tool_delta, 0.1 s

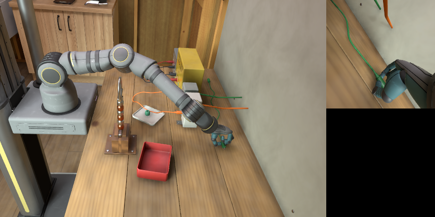R 283 645 678, 21 97 -10, 97 -19 17, 2, tips 16 29 89, 15 51 91, 5 37 53. Base. Camera 644, 5 58 81, 100 -8 0

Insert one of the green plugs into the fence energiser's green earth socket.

R483479499501477485498t500502499i500496499m500500500 B500500500
